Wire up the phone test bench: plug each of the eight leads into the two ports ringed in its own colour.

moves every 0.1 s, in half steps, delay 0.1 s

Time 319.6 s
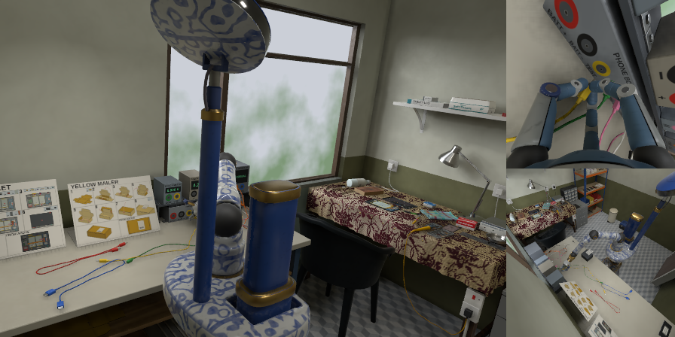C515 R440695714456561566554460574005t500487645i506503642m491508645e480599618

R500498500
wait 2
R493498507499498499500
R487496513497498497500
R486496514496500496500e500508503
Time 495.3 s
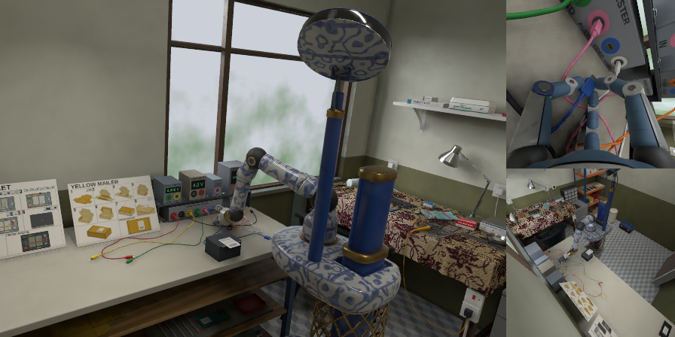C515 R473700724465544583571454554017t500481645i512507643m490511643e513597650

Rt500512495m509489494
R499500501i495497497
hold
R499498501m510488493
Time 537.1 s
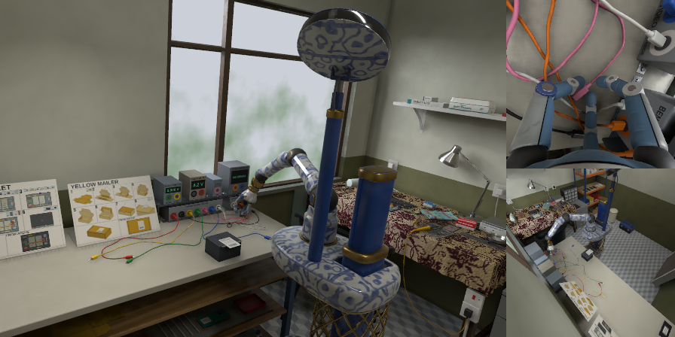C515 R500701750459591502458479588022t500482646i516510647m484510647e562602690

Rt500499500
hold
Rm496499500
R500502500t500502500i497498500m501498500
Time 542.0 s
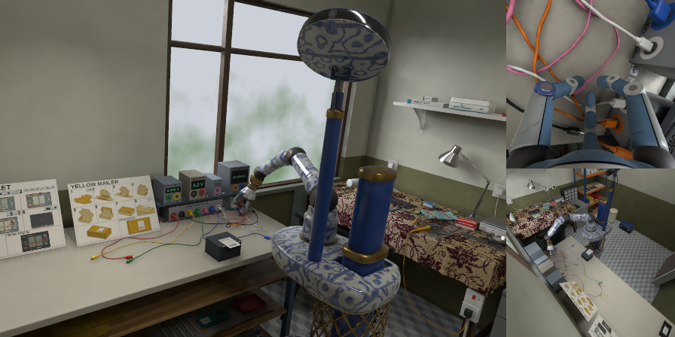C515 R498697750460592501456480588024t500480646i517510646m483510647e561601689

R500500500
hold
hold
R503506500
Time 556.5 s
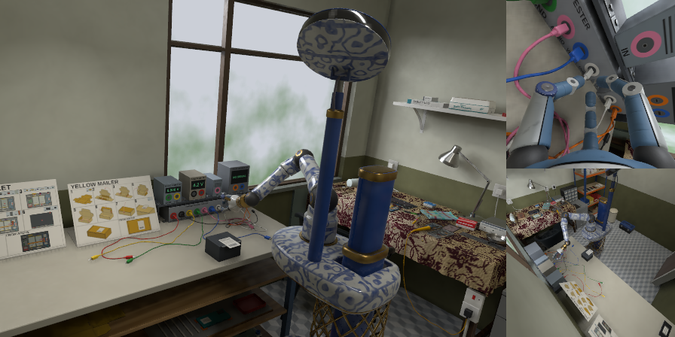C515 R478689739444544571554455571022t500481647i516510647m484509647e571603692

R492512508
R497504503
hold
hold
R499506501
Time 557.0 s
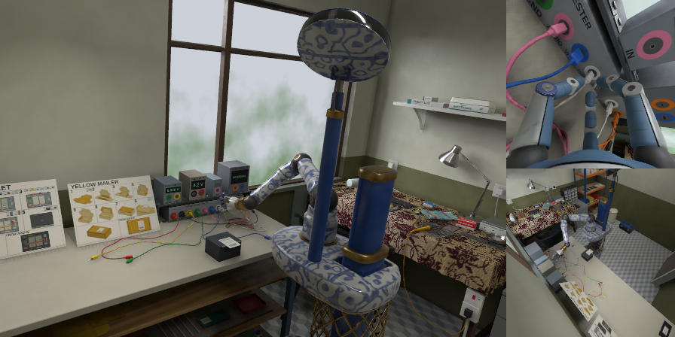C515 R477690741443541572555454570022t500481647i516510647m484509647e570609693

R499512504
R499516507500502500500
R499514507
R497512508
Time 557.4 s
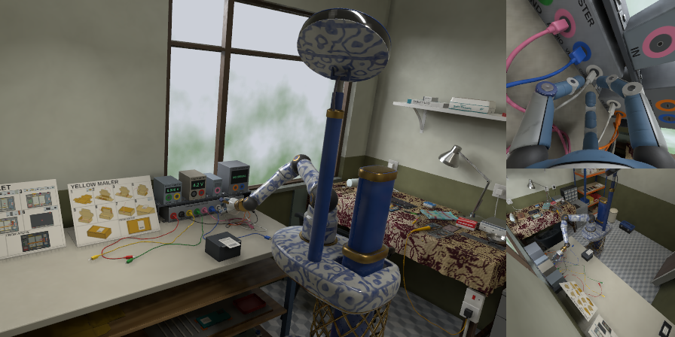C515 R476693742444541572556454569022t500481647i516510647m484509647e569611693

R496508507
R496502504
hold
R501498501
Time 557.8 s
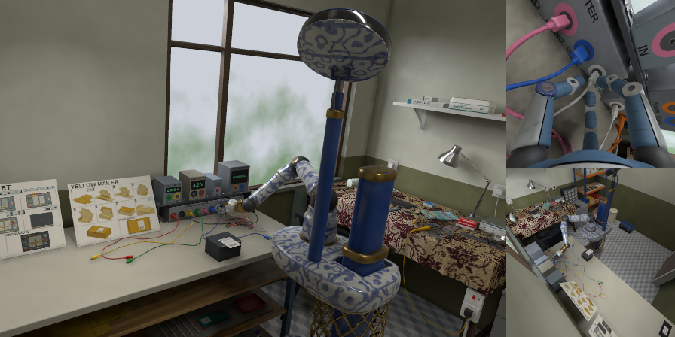C515 R475695743444541572556454569022t500481647i516510647m484509647e568613693

Rt500503500i497498500m502499500
Rt500506500i496497500m504497500
Ri495497500m504497500
Rt500506500i495497500m505497500
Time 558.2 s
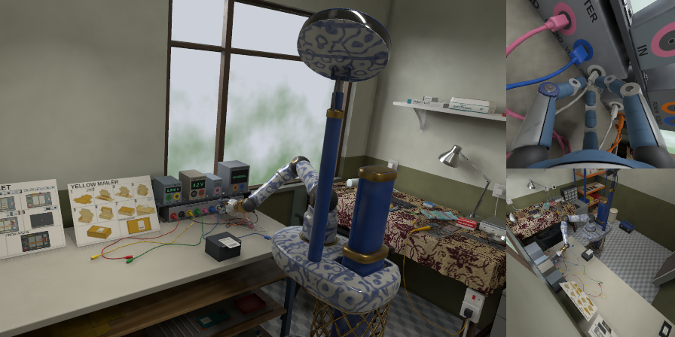C515 R476694743444541572556454569017t500484647i514508647m485508647e568612693

Rt500506500i495497500m505498500
Rt500506500i495497500m505498500
Rt500506500i495497500m505497500
Rt500501499i495497499m501499499
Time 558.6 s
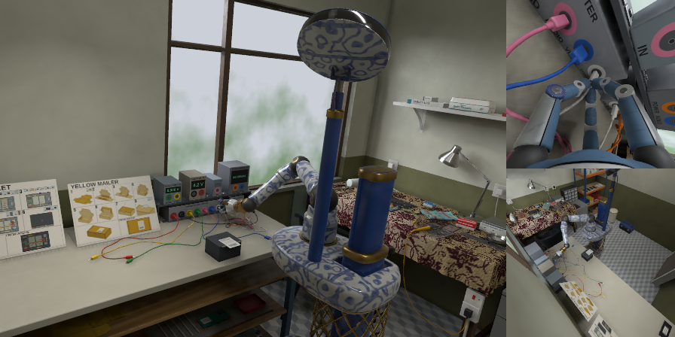C515 R476694743444541572556454569005t500490647i509505647m490506647e568612693

Ri494497499
Ri496498500
Rt500509496i492496495m510494495
hold
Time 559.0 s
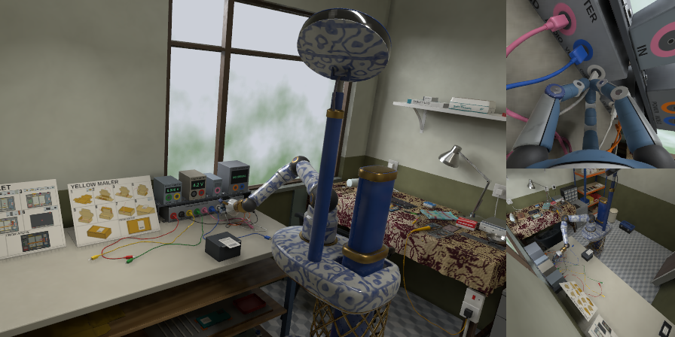C515 R476694743444541572556454569002t500490647i505503648m490506647e568612693

Rt500509497
R499500501i493496495
hold
R499500504
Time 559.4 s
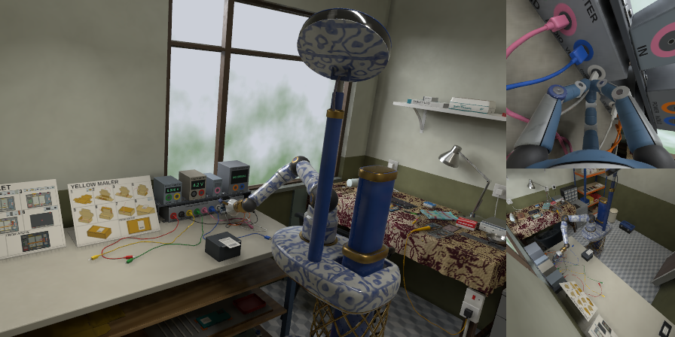C515 R476694743444541572556454569000t500492647i504503647m491506647e568612693

R496500507
R494500508
R493500510
R493500513t500508496i493496496m510494495
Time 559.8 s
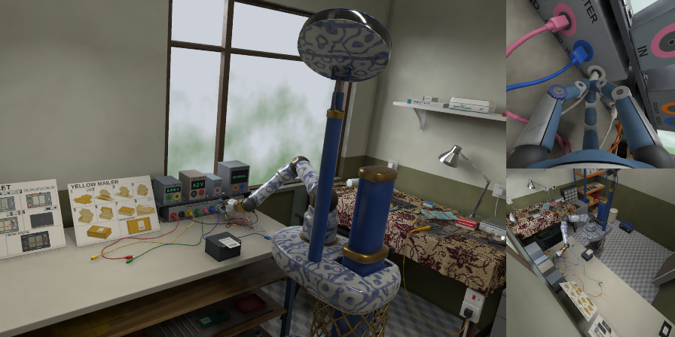C515 R475694743444541572556454569000t500492647i504502646m491506647e568612693

R493500513t500509495i492495495m511493494
R492502514t500510495i492495495m513493493
R492502514t500511494i491495494m514492492
R493502513t500511495i493496496m513493493
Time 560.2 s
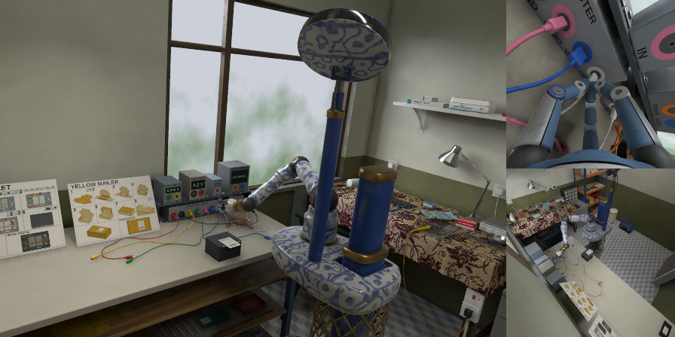C515 R475694744444541572556454569000t500491647i501501644m491505647e567613693

R492502514t500508496i497498498m509495495
hold
hold
hold
hold
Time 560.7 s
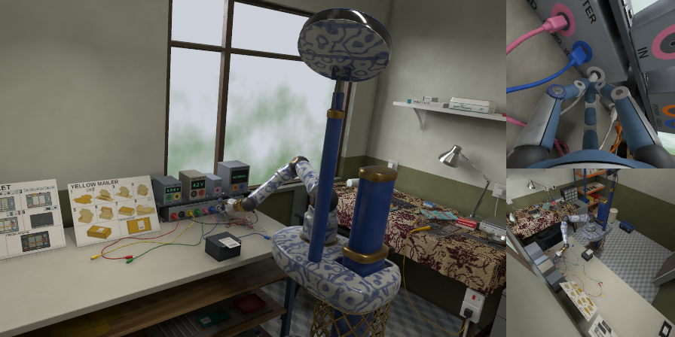C515 R475694744444541572556454569000t500490648i501501644m491505647e567613693

R492500514
R492498514
R490498516
R489498517
R487498518501500501500
hold
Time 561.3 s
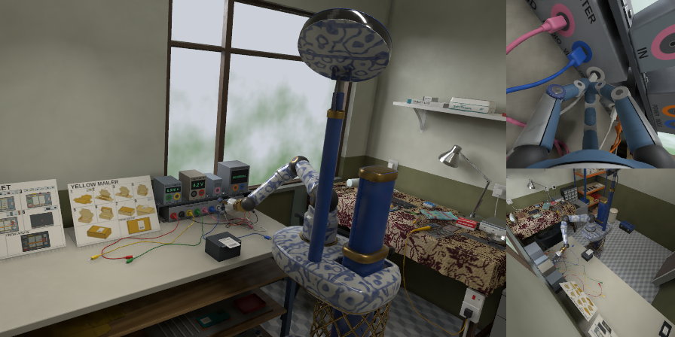C515 R475694744444542572556454570000t500490648i500501643m490505647e567612693

R487498518
hold
hold
R486498517
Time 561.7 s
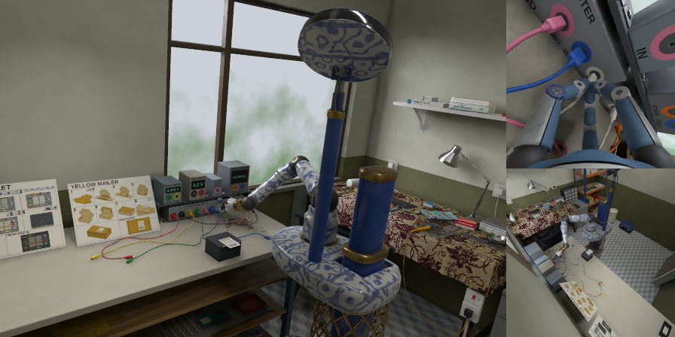C515 R475694745444542572555455570000t500490648i501502644m490504647e567612693

R489498517
R489498517i497496498m512494495
R490498518t500510496i496495497m513493494
Rt500511495i495495496m514493493
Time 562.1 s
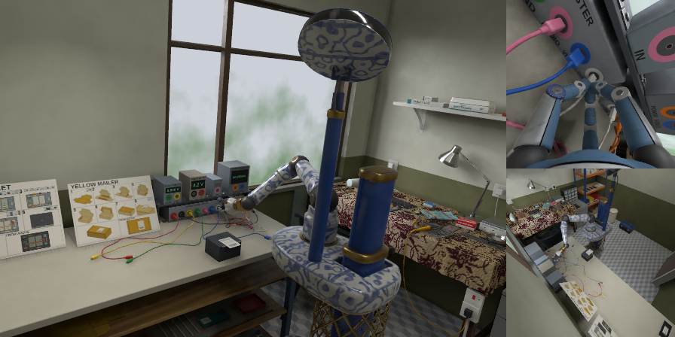C515 R474693745444542572555455570000t500491647i500502644m490505647e567612693

Rt500512495i494494496m515492492
Rt500513494i493494495m516492491
Ri492493494m517491490
Rt500514493i491493493m518491489
Rt500515492i490492492m519490488
R490500516
R493500513t500508495i497496496m513494492
R496498510t500495498i510504501m500501497
R500498506t500487500i519509503m492506499
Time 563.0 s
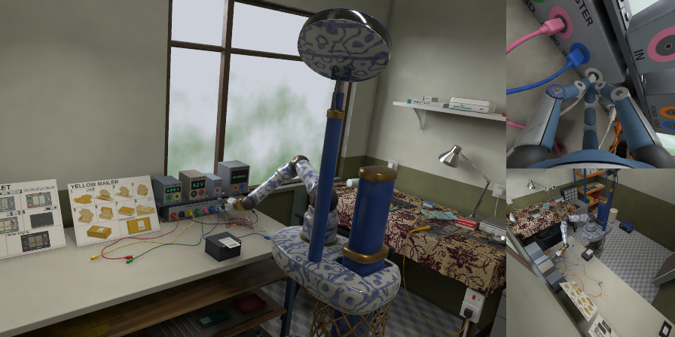C515 R474693745444542572555455570000t500491647i500502644m490505647e567611693

R504498499t500486501i520510504m490507500
R510496487t500487501i513507502m490507501
R516490479t500495500m495503501
R518484476t500500499i502501500m499501500
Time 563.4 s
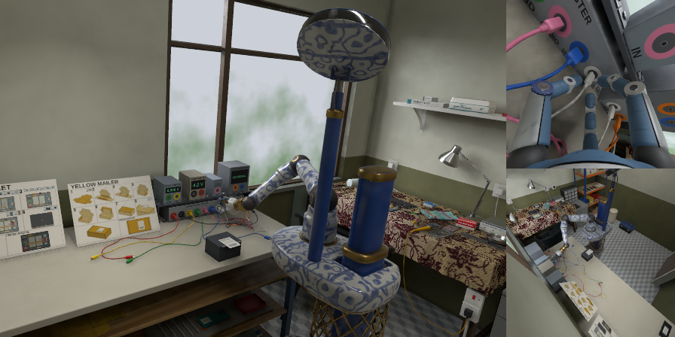C515 R476692743444541572556454569030t500475647i519511646m480511646e568611693

R520480475500502500500t500502500
R527472465494508497500
R534464458492516494500t500501500i498499500m502499500e507446487
R527472467487522490500
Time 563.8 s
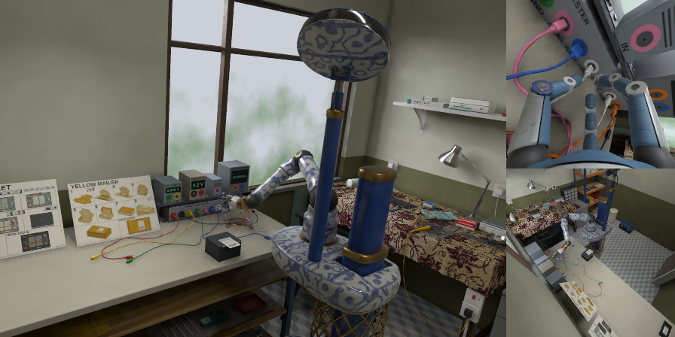C515 R481687737447543573558455568030t500477646i520512646m480512646e571604692

R517484483483528489500t500505498i493496497m507496497
R510490490482532490500t500501500i499499500m501500500
R507490490482532490500t500504499i495497498m506497498
R507490490480532492500t500499501i502501501m498501501
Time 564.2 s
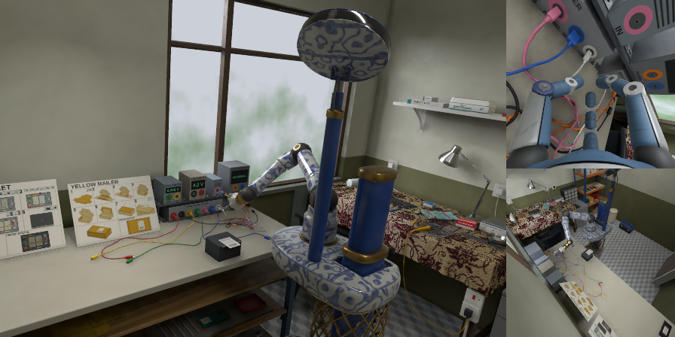C515 R486684733466555576568459560023t500479646i516509645m484510645e567595688

R508490492480532492500t500501500i498499500m502499500
R508490492479532493500t500506498i493496497m507496497e479492490
R507490493479532496500t500501500i500499500m500499500
R508492494479532496500t500498502i504502502m496502502
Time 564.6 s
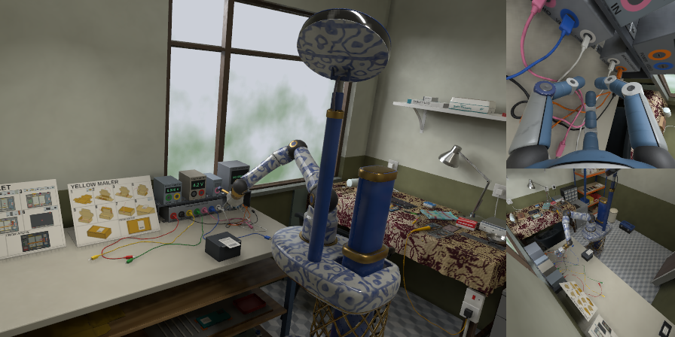C515 R488683731484566573578463550017t500481645i513508645m486508645e561591685

R510492493479532496500t500496502
R508492492479530499500t500498501
R510492493480532500500
R510492493482532501500
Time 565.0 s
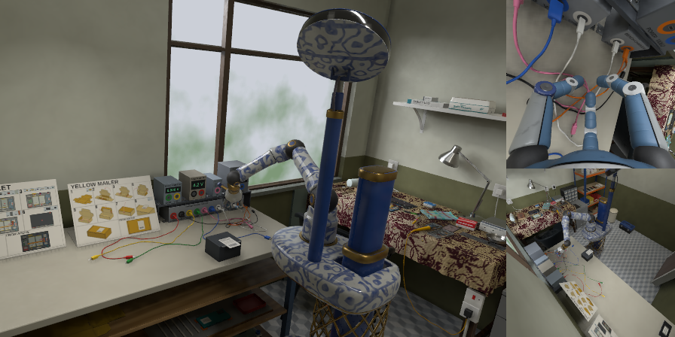C515 R491681729503578562588469535024t500480647i517510647m483510647e558591684

R510492493483534503500
R511494491486534503500
R510496490490534501500
R511498491493536501500e486516503
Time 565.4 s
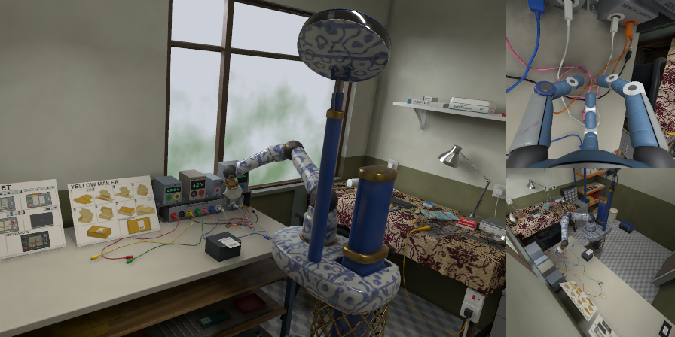C515 R493680727515585550595474515024t500480647i517510647m482510647e556593684

R513498493496538501500
R514498491497538500500
R511500489500536500500
R511500491501536499500
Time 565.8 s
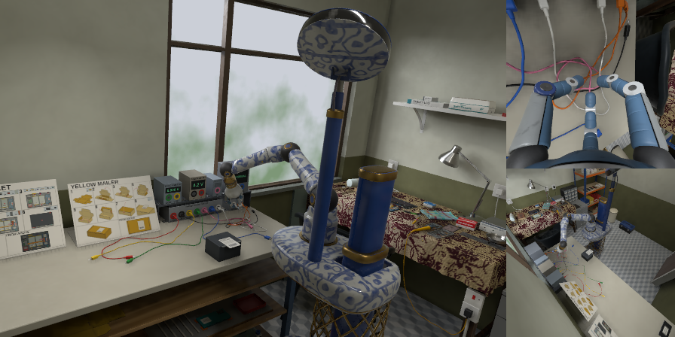C515 R496680724527587541596475489024t500480647i517510647m482510647e553595684

R513500493501534499500
R507500496500522500500
hold
hold
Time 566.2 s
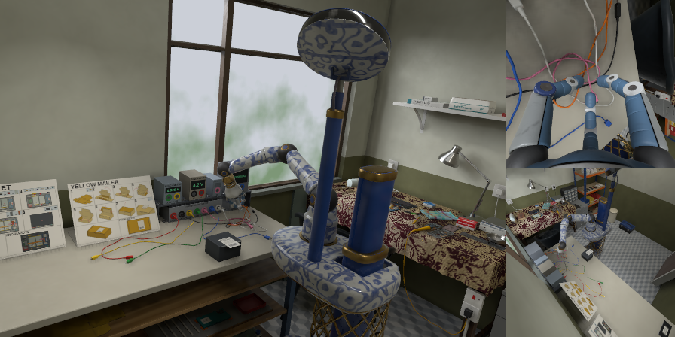C515 R498680723535587536592476470024t500480647i517510647m482510647e550597684

hold
R504498496501516499500
R511498491500532497500
R513500490499536499500
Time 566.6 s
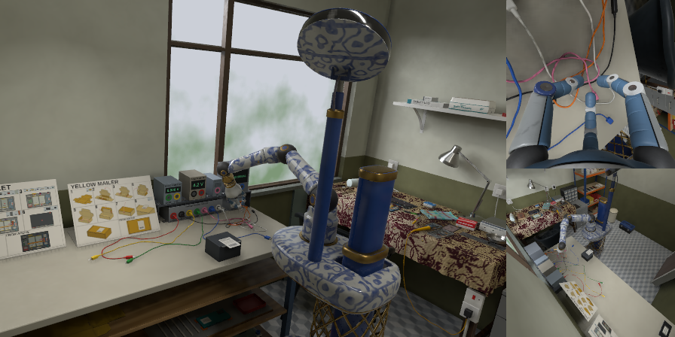C515 R499680722538587533589475462024t500480647i517510647m482510647e549597683

R514500491500536500500
R513500493500536500500
R513500493500538500500
R514500491500538500500
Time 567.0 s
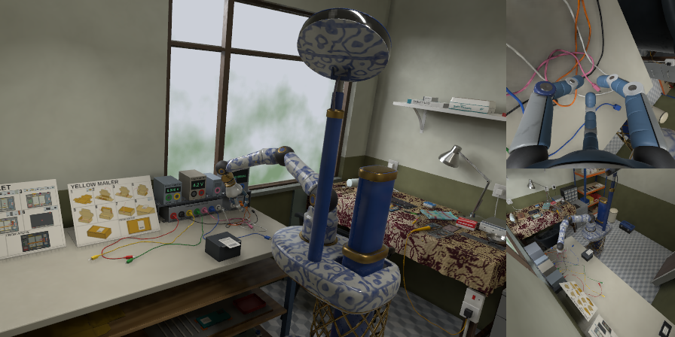C515 R502680720545587521576475440024t500480647i517510647m482510647e547600683

R514498491500536500500e499514504
R514498491500536500500e503516506
R514500491500538503500
R514500491499538507500
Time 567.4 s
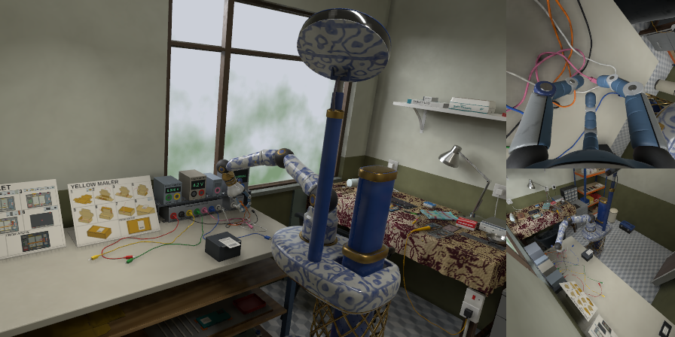C515 R505680718548587508557476421024t500480647i517510647m482510647e547603684

R514500491499536510500
R514502491500534511500
R514502491500534511500
R514502491501534513500
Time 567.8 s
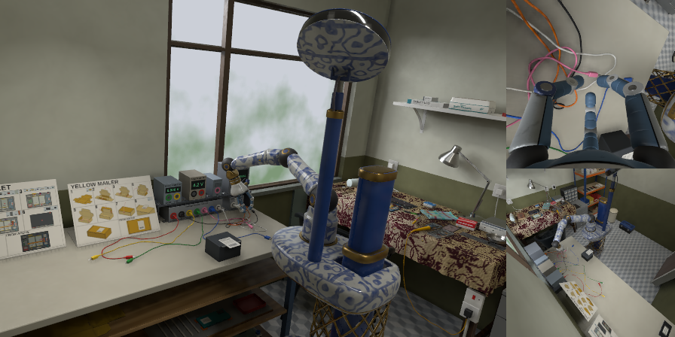C515 R508681716542591496535479409024t500480647i517510647m482510647e552602686

R514502491504534516500
R514500491504534516500
R514500491504534516500
R514502491504534516500
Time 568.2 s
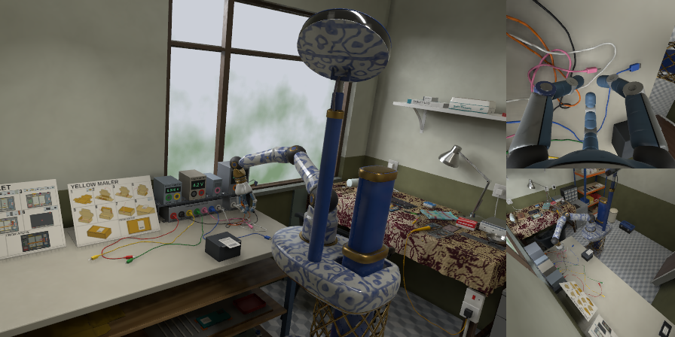C515 R510681714531594490516484403024t500480647i517510647m482510647e561599688

R516502490507534516500
R516502490509534514500e554482503
R514502491509532514500
R514504491509532514500
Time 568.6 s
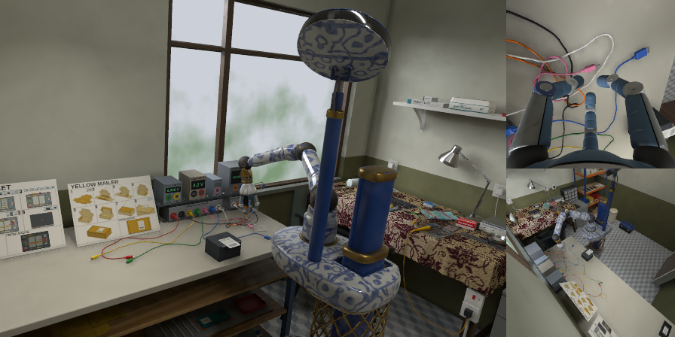C515 R513682712516598489490491401024t500480647i517510647m482510647e572594689

R513504490509532511500
R511516491508528508500
R510530493507522507500
R506534497504512504500
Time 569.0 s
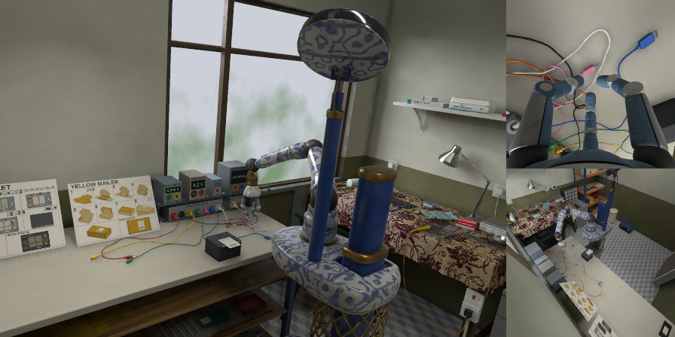C515 R516684710507600493471495404024t500480647i517510647m482510647e580590688

R503530497501504501500
R501518499
R500506500
hold
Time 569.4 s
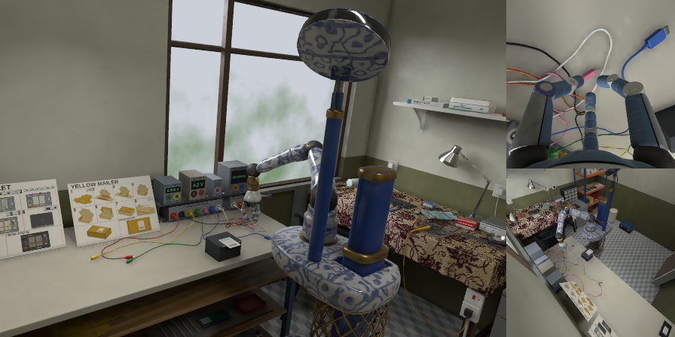C515 R516690710505600495466497406024t500480647i517510647m482510647e581591689

hold
hold
R501512499
R501524499500502500500
R501530499
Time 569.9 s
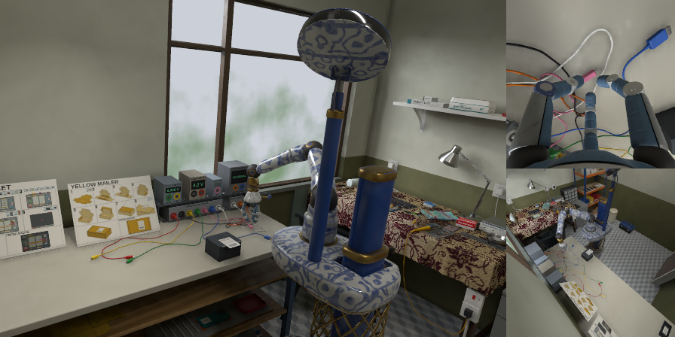C515 R516692710505600495465497406024t500480647i517510647m482510647e581592689

R503528497
R503526497
R501524499500502503500
R500520500
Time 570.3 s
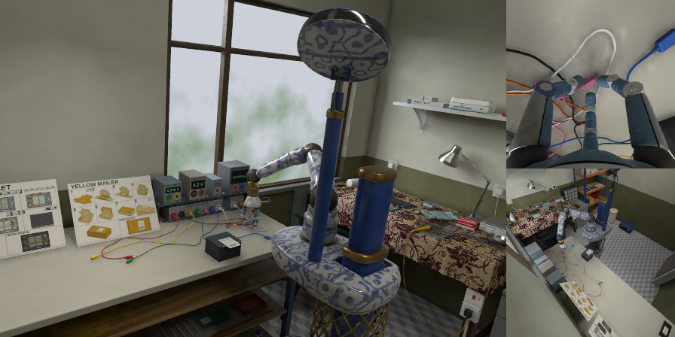C515 R517698709505600495465497406024t500480647i517510647m482510647e580595690

R501514501500500500500
R501512501
R500510500
R500506500
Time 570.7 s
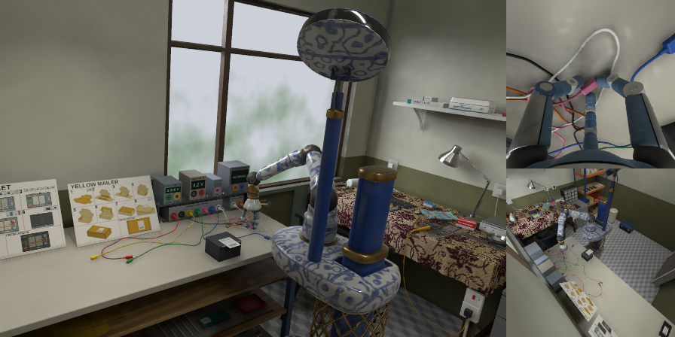C515 R517701709504600494464496407024t500480647i517510647m482510647e580597691

R500506500
hold
hold
Rt500502500m501499500
Rt500505500i496498500m504498500
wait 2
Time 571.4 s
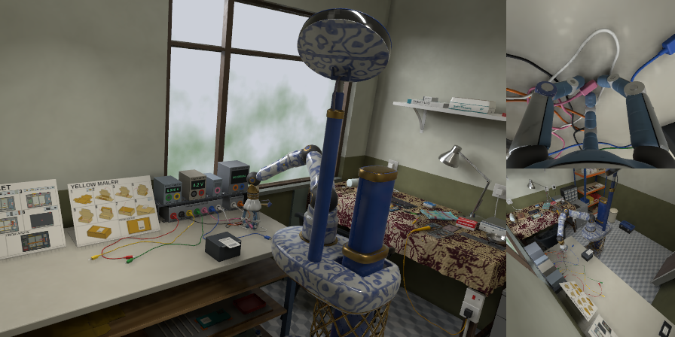C515 R517701709504600494464496407023t500482647i518510646m483509647e579597691

Rt500503499i496498499m504498499
Rt500506497i492495496m507496496
hold
Ri492495497
Ri494497498
